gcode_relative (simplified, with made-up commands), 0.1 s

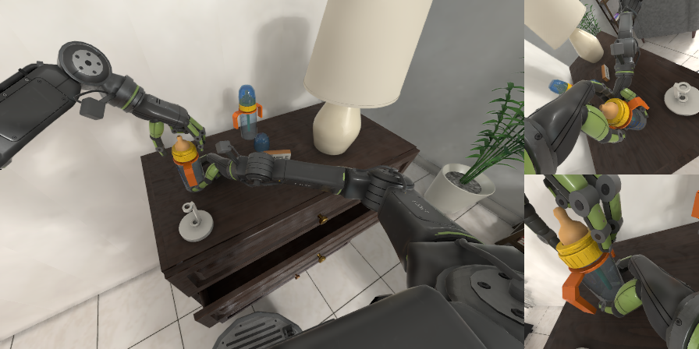R 525 51 25, -1 84 -54, 100 1 -1, 52, tips 16 12 124, 24 78 125, 6 81 125, -10 43 55, -22 42 51. L 526 52 141, 1 1 -100, 0 100 1, 70, tips 15 -5 125, 24 -90 126, 6 -89 125, -10 -40 60, -22 -40 54. Base. Camera 101 -25 459, 65 -21 -73, -30 -95 0

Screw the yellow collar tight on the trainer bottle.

T1 G91 G1 X-0.2 Y0.4 Z0.1 A0.0 B0.0 C0.0 S37.6
T2 G91 G1 X-0.5 Y0.3 Z-0.1 A-0.1 B0.1 C10.0 S65.1
T2 M100 (little) 0.6 0.4 2.3
